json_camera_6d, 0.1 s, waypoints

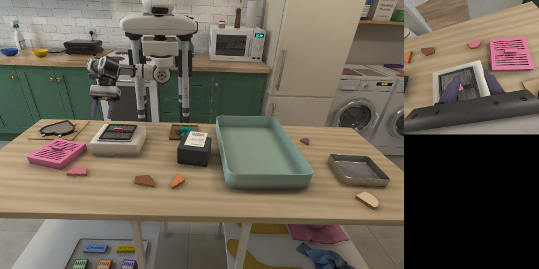R -409 -78 956, -7 98 -21, -100 -7 2, 54. Base. Camera 567, 3 -87 -50
{"arm": {"position": [-0.409, -0.078, 0.956], "rotation": [-0.008, -0.207, -0.978, -0.997, -0.068, 0.022], "gripper": 0.054}, "base": [0.000, 0.000, 0.000]}

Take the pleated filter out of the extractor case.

{"arm": {"position": [-0.367, -0.094, 0.973], "rotation": [-0.001, -0.203, -0.979, -0.998, -0.060, 0.014], "gripper": 0.054}, "base": [0.000, 0.000, 0.000]}
